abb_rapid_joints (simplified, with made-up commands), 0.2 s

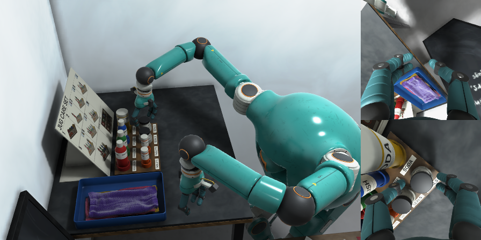R joints 116 116 -83 109 -83 86 0, 437 -506 70, 5 -13 -99, -94 -33 -1, 64, tips 0 -41 146, 12 40 147, -12 40 147. L joints 139 55 -80 91 -69 96 96, 523 77 164, 1 0 -100, 88 48 0, 32, tips 0 25 145, 12 -24 146, -12 -24 146. Torso joints 306. Base. Camera 900 772 1110, -35 -71 -61, -89 46 -3
T_ROB_R: MoveAbsJ [115.7,115.9,-82.8,108.8,-83.2,86.2,0.5], v10, fine, tool0;
T_ROB_R: g_MoveTo 64.2;
T_ROB_R: Set_thumb [0.0,-41.3,145.5];
T_ROB_R: Set_index [11.5,40.0,146.6];
T_ROB_R: Set_middle [-11.5,40.0,146.6];
T_ROB_L: MoveAbsJ [139.3,55.4,-80.4,91.1,-68.9,96.3,95.9], v10, fine, tool0;
T_ROB_L: g_MoveTo 31.9;
T_ROB_L: Set_thumb [0.0,25.1,145.4];
T_ROB_L: Set_index [11.5,-23.7,146.4];
T_ROB_L: Set_middle [-11.5,-24.1,146.3];
Set_torso [305.8];
Set_base [0.0,0.0,0.0];

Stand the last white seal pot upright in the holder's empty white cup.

T_ROB_R: MoveAbsJ [116.7,116.3,-80.6,108.3,-82.0,89.3,-0.3], v100, fine, tool0;
T_ROB_R: g_MoveTo 70.3;
T_ROB_R: Set_thumb [0.0,-44.3,145.5];
T_ROB_R: Set_index [11.5,43.1,146.5];
T_ROB_R: Set_middle [-11.5,43.1,146.6];
T_ROB_L: g_MoveTo 69.3;
T_ROB_L: Set_thumb [0.0,44.6,145.4];
T_ROB_L: Set_index [11.5,-43.3,146.4];
T_ROB_L: Set_middle [-11.5,-43.0,146.3];
Set_base [-0.1,0.0,0.0];
